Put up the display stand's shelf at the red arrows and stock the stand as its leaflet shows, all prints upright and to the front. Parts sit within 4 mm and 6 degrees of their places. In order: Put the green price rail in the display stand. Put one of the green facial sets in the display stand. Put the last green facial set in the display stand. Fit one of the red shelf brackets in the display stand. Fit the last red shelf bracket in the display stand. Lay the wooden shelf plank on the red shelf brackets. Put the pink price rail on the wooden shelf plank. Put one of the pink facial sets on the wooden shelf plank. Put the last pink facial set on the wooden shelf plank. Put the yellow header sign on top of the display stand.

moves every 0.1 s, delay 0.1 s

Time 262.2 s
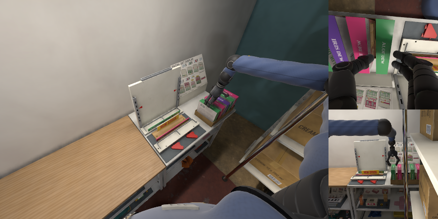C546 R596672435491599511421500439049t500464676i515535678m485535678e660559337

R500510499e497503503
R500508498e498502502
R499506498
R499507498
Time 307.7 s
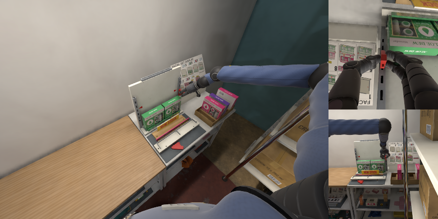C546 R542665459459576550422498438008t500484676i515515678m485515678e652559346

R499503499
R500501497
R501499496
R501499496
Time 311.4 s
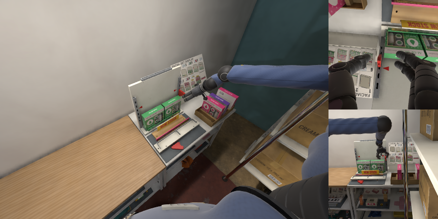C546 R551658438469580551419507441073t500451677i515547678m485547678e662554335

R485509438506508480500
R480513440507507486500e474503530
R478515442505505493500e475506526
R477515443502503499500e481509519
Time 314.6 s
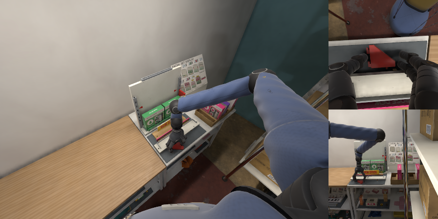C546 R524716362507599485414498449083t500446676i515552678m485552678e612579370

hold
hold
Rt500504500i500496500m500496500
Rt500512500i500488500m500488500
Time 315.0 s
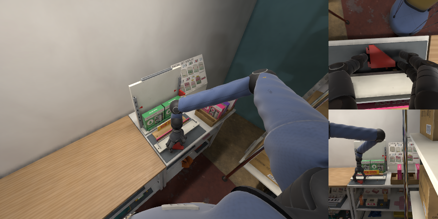C546 R524716362506599485414498449083t500446676i515552678m485552678e612580370

Rt500512500i500488500
Rt500512500i500488500m500488500
Rt500497500i500490500m500488500
Rt500504499i500498499m500496499
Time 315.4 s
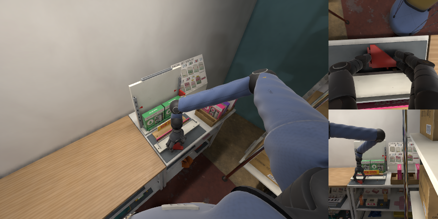C546 R524716362506599485414498449065t500456677i515539678m485548678e612580370

Rt500510498i500497499m500491499
Rt500517497i500495498m500488498
Rt500514498m500487499
R500500499t500514497i500493499m500483498
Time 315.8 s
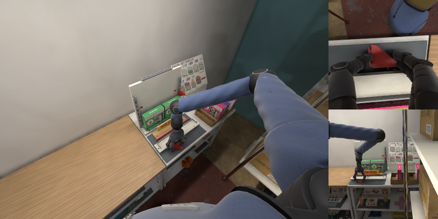C546 R524716362506599485414498449059t500459676i515534677m485548678e613580370

Rt500514497i500495499m500481498
Ri500496500
Ri500497500m500482499
hold
R500496499
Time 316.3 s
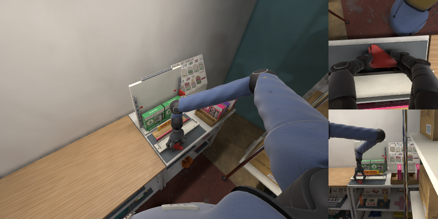C546 R524716362506599485414498449055t500460676i515527676m485549678e613580370

R499492499e499493502
R499485499t500514497m500478497
R498476499500499499500
R498465499500494501500
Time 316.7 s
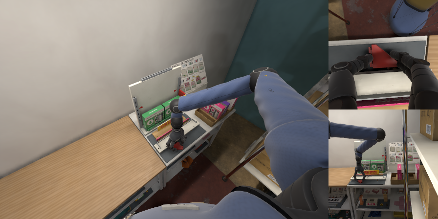C546 R524713362507599485414498449055t500461676i515526676m485549678e613577370

R497456501501487502500
R494452503502476503500e503468503
R491450506503467504500e499464504
R487455510503463504500e497467504
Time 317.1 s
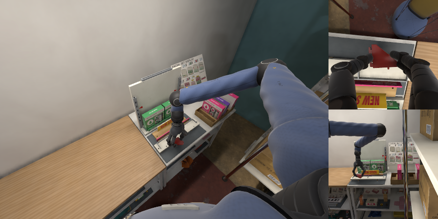C546 R523696363506599488426497432054t500461676i515526676m485549678e615566371

R486461513503461503500e495470504
R485467515504462502500e492475505
R483471516504462502500e490478504
R481475517504462501500e488479505
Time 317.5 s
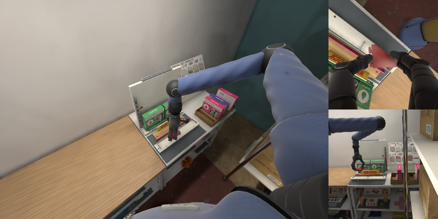C546 R518679369505600497476498403054t500461676i515526676m485549678e612553373

R480477519504462500500e488481505
R479480521504462500500e487483504
R479483521505462499500e487486504
R478482523505462498500e483484505
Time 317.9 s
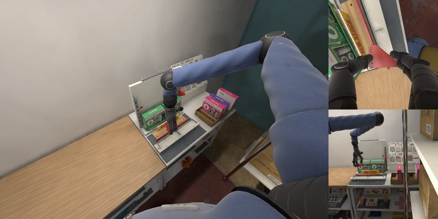C546 R509669378504600505533504406054t500461676i515526676m485549678e605543376

R477483524505462497500e482484505
R476488525505462496500e481488505
R474489529506462496500e478490505
R470495532506463495500e476492506
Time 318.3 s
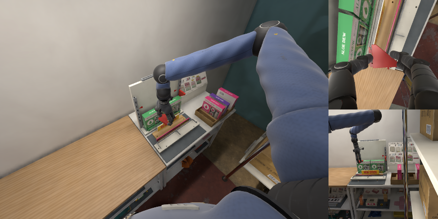C546 R500663390502599514580506441054t500461676i515526676m485549678e596536378

R469500535505467495500e472497507
R471504533504477497500e475502506
R477507528503488499500
R485507518
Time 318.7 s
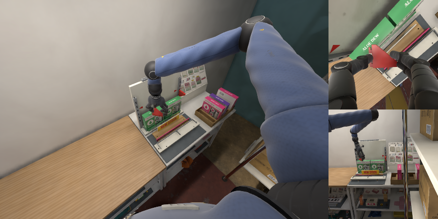C546 R487663405501598521599502484054t500461676i515526676m485549678e584534381

R491503510
R496501503501500500500
hold
hold
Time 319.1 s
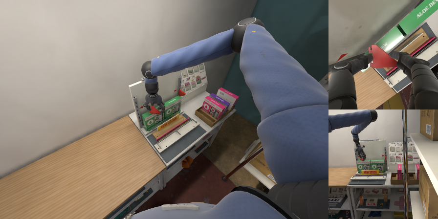C546 R483665411501598522599502488054t500461676i515526676m485549678e579536382

hold
R499500499
R498502500
R498503501
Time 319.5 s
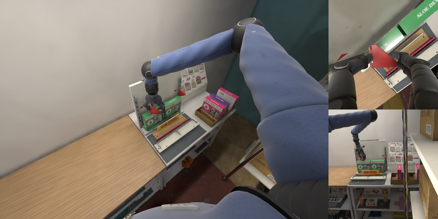C546 R483665411501597522599502488054t500461676i515526676m485549678e579536382

R498503501
R498502500501501501500
R499502500
R499502500
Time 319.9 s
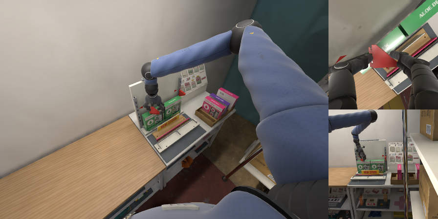C546 R482667412500597523599503488054t500461676i515526676m485549678e579537382

R498503500
R498504499
R499503499
R499502499
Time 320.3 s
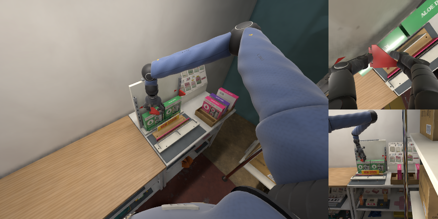C546 R482669413500597523599503487054t500461676i515526676m485549678e578539383

Rt500513498
R500499498
hold
hold
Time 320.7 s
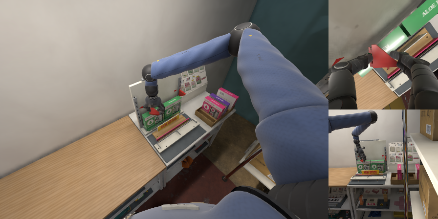C546 R482670413500597523599503487055t500461676i515526676m485549678e578539383

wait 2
Rt500510498m500484498
Rt500503500m500494500
Rt500499500i500501500m500501500
Rt500498500i500502500m500502500
Rt500497500i500504500m500503500
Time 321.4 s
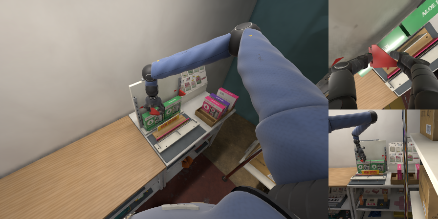C546 R482670413500597523599503487056t500460677i515526676m485550679e578539383

Rt500496500i500505500m500504500
Rt500494500i500516502m500505500
Ri500515502m500502500
Ri500513502m500498500
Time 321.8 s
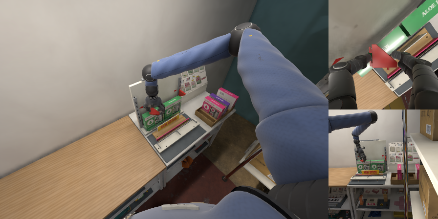C546 R482670413500597523599503487066t500455677i515533676m485554679e578539383

Rm500495500
Ri500503500m500494500
R499495499m500494500
R499489498t500504500i500495500m500497500
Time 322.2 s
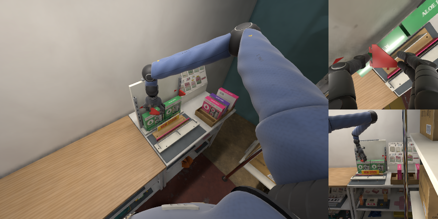C546 R482670413500597523599503487073t500452677i515546678m485551679e578539383

R500484496t500512500i500488500m500490500
R503482494501501501500t500512500i500488500m500488500e509488497
R511485487507505509500t500512500i500488500m500488500e532489492
R518490479514509517500t500513500i500487500m500487500e560502486
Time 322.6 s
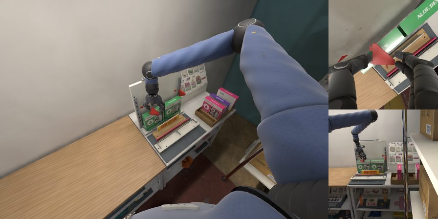C546 R483665412499597524599504487056t500462677i515537678m485542679e581535382

R520494477517511523500t500506500i500495500m500487500e575522481
R516498479517511526500t500506500i500494500m500489500e578535476
R511501484514510524500e570542475
R507501489511507519500t500504499i500497499m500499499e558539475
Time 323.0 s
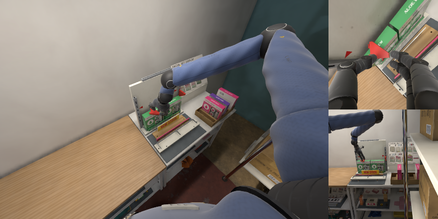C546 R489662404476585547590538477033t500472677i515527678m485528679e608541375

R504502492509505515500t500508498i500493498m500496498e550538475
R503502492508504514500t500501500i500499500m500499500e548538473
R504502491508504514500e546540470
R505503492507504514500e543542469
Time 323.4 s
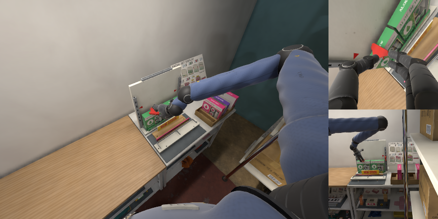C546 R492663401463571560576560476022t500478676i515522677m485524677e627555365

R505503493507503514500t500498500e538539470
R505503494507502514500t500499500e530538472
R504503495507502514500e522538476
R503505495507502513500
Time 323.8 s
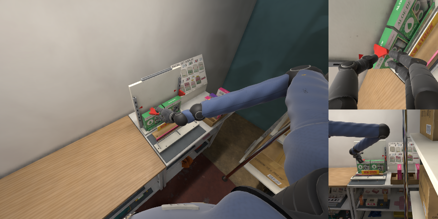C546 R493664398454557568562576478027t500475676i515524678m485524678e640571355

R504504496507502513500
R504507495508502515500
R505510494509503519500
R505512493510503521500
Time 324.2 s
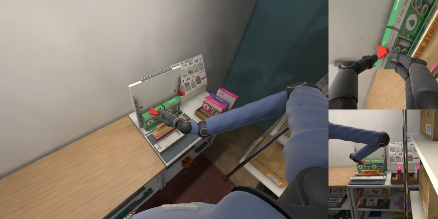C546 R495666397447542574545588483027t500475676i515524678m485524678e644586348

R504513495511503522500e492549486
R497515503511502524500e480550492
R490517511511501525500e472551496
R489513512508501516500
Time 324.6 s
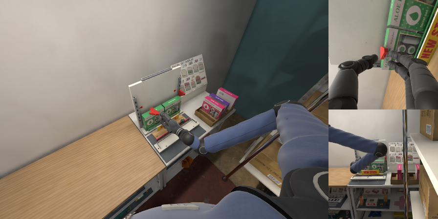C546 R496671396440514579514599494027t500475676i515524678m485524678e640606343

R492506508504501506500
R496501503
hold
hold
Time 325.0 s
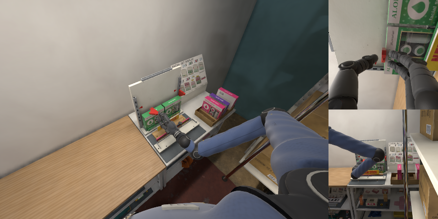C546 R493674400440500580499600500027t500475676i515524678m485524678e634615343

R498499499
hold
R497500500
hold
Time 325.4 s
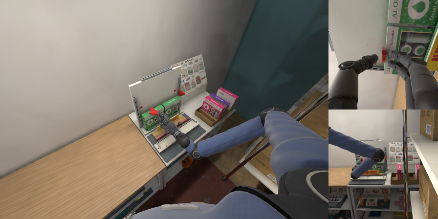C546 R493674401440499580499600500027t500475676i515524678m485524678e633616343

hold
hold
R496499502
R493499505500501499500
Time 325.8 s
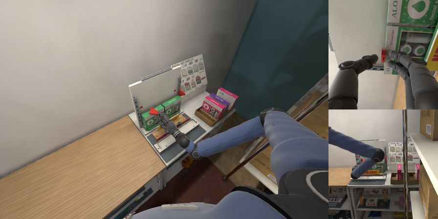C546 R492675401440499580500600500027t500475676i515524678m485524678e633616343

R491499508500502499500
R491499509
R491499509
R492498508e493497506
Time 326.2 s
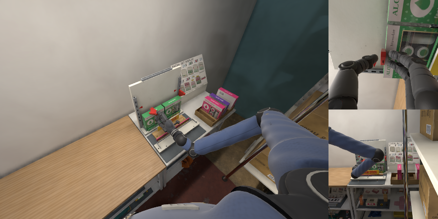C546 R489675405441500581500600500027t500475676i515524678m485524678e630617345

R494498506e494497506
R495498504
hold
R499498500
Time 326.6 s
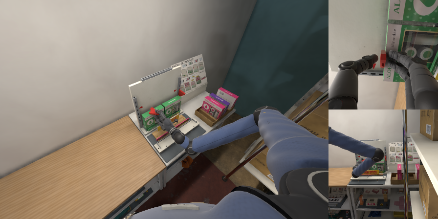C546 R487675408441500581500600500027t500475676i515524678m485524678e627617347

Rt500504500i500496500m500495500
Rt500505500i500495500m500494500
Ri500495500m500494500
Rt500505500i500495500m500494500
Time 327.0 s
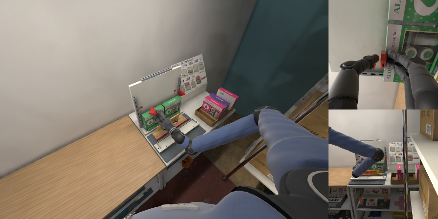C546 R487675408441500581500600500019t500478676i515520678m485520679e627616347

Rt500505500i500495500m500494500
Rt500505500i500495500m500494500
Rt500500501i500495500m500499499
Rt500505498i500496498m500495498
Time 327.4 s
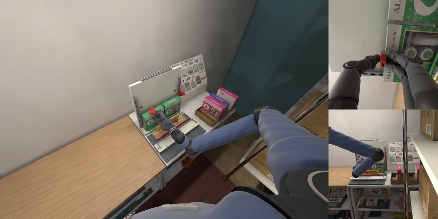C546 R487675408441500581500600500011t500482677i515516679m485515679e627616347

Rt500514494i500490496m500488495
Rt500523489i500485493m500482492
Rt500524488i500483492m500480491
Ri500482492
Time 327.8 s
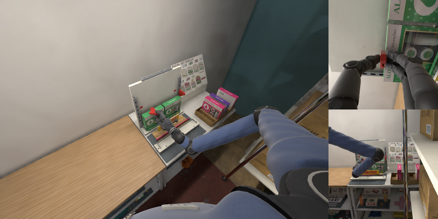C546 R487675408441500581500600500008t500484676i515515678m485514678e627616347

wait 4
R500498498
hold
R500498498
hold
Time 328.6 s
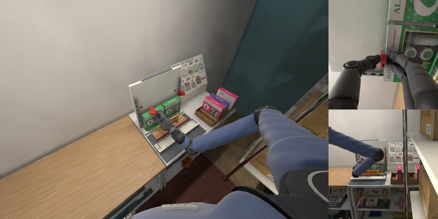C546 R487675408441500581500600500008t500484676i515515678m485514678e628616347

hold
R499495499
R499491498
R499486497
R499482494498500501500
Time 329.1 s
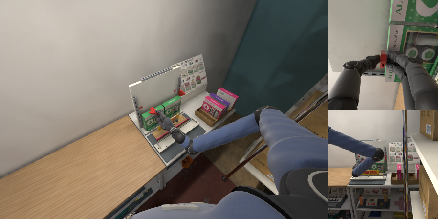C546 R487673408441500581500600500008t500484676i515515678m485514678e628616347

R500477486490500505500
R500474477481501509500e520477498
R499474475473502512500e521469500
R496476476468503515500e525469496
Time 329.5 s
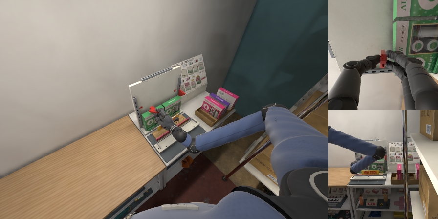C546 R487664402442508581493599485008t500484676i515515678m485514678e634610346

R494481480469505514500e523479492
R492485483472506512500e520489488
R491488486475506510500e517495487
R491491488479506508500e513496491
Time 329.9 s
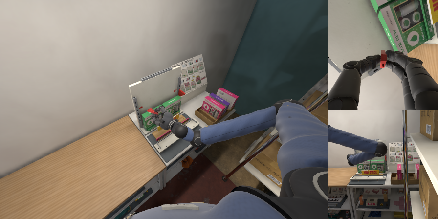C546 R485657394444531576471579446008t500484676i515515678m485514678e641603344

R491493490482505507500e507496495
R491494491483505506500e504495498
R491494492484505506500e501495501
R491496493485506505500e495497506
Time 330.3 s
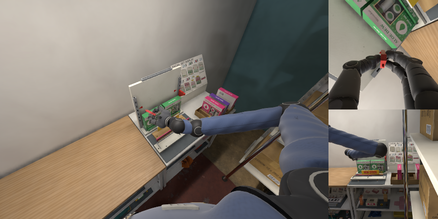C546 R482655389446546571456557430008t500484676i515515678m485514678e644604341

R490497493485506504500e488492514
R489497493485507504500
R489497494486507504500
R489499495486507503500e477492522
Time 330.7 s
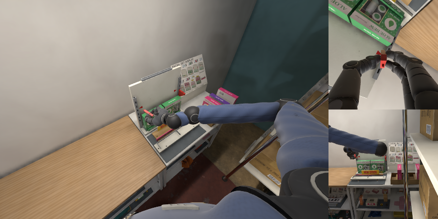C546 R478653387449556565445537425008t500484676i515515678m485514678e638602347

R487501496484508503500e469503521
R485503499483510503500e463512521
R484505500483511503500e460517518
R483506501483511503500e461518514
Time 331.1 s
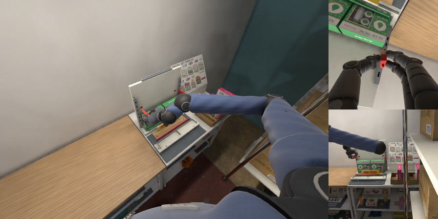C546 R473654386452566558434516427008t500484676i515515678m485514678e626604355

R481513507485510502500e465516511
R480519512489508501500e472512508
R484516510494505500500e484507505
R491509506
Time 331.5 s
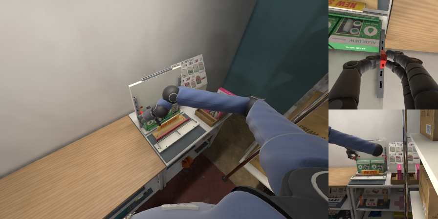C546 R466660389456575549424498435008t500484676i515515678m485514678e612611360

R496503501
hold
R499499498
hold
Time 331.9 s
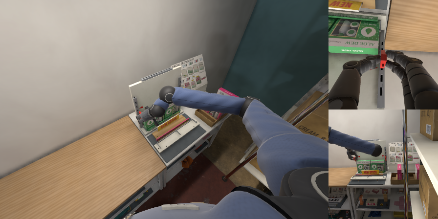C546 R464663391458576549423497437008t500484676i515515678m485514678e609612360

hold
R498499499
R497498500
R496498501501501501500
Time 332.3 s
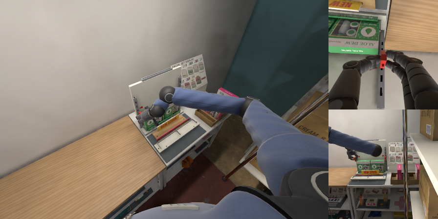C546 R464664391458576549423497437008t500484676i515515678m485514678e609612360

R496498502
R496499502
R496499503501500500500
R496499502
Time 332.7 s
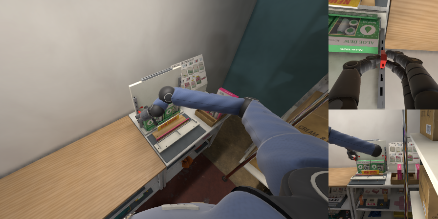C546 R463664392457576550422497437008t500484676i515515678m485514678e608613360

R496498501
R496498501
R497498502
R498498501
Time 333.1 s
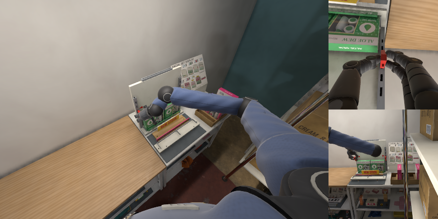C546 R461664394457575550422497437008t500484676i515515678m485514678e607613361

R498498500
hold
hold
hold
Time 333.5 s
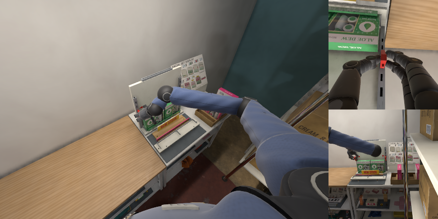C546 R461663395457575550422497437008t500484676i515515678m485514678e607613361

R499499499
R498499500
R497498501
R497498502
R497500501
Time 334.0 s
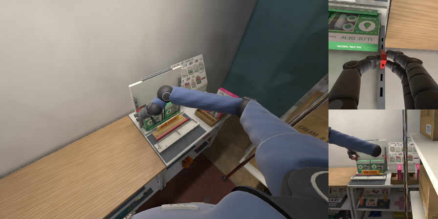C546 R460663395457575550422497437008t500484676i515515678m485514678e606613361

R498501500
R499503499
R499503499
R499503499
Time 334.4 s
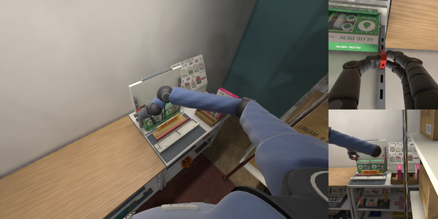C546 R460665396457575550422498437008t500484676i515515678m485514678e606614361

R499504498
R500503497
R501500496
R502499495
